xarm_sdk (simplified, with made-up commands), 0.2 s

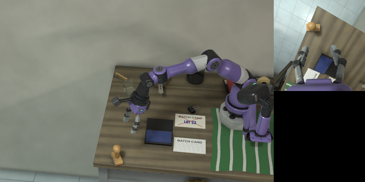R 428 235 143, 26 14 -96, 50 -87 1, 56. Camera 295 1417 1358, 7 -75 -66, -99 -11 1
arm.set_servo_cartesian([428.3, 234.7, 143.4, 179.4, -17.2, 30.0])
arm.set_gripper_position(579)

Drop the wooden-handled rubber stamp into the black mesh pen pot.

arm.set_servo_cartesian([450.6, 267.0, 124.4, 180.0, -20.1, 30.8])
